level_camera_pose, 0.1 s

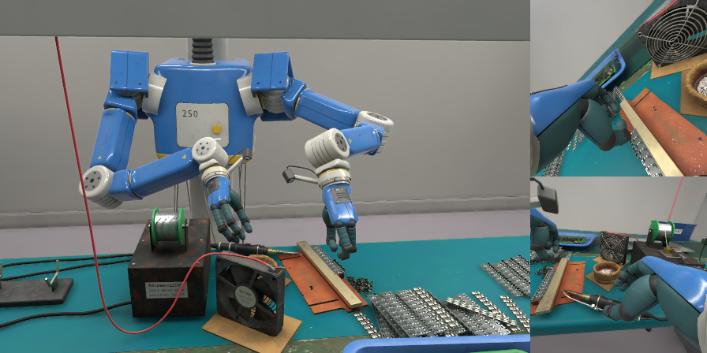R -42 452 859, 56 77 -30, -30 -15 -94, 42, tips 15 18 124, 21 75 125, 4 75 125. L 150 441 738, 4 99 -12, -23 13 96, 8, tips 17 -31 106, 18 -64 108, 6 -44 74. Base. Camera 503, 1 35 94, 100 -2 0
R490613465556577470470485406042t500500500i500500500m500500500 L537610434504599488477513596008t500500500i500500500m500500500 B500500500

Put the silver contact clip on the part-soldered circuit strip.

R488618464555577469469485406032t500506500i500496500m500496500 Li499500500
